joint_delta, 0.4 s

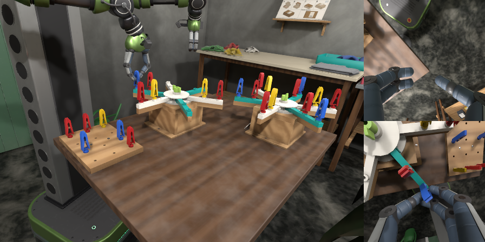R joints -58 -14 99 3 -52 167, 263 57 148, 2 -14 -99, -37 -92 12, 0, tips 0 -9 142, 12 17 146, -12 -2 141. L joints 32 -13 106 -40 -91 -95, 303 441 206, 0 0 -100, -47 88 0, 37, tips 0 28 130, 12 -27 131, -12 -26 131. Torso joints 832. Base. Camera 770 -590 354, -40 82 -42, 89 46 5

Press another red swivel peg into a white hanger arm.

R508484576516438472524t500488502i500504500m500522505 L500500499500500501501t500500500i500500500m500500500 B500500500
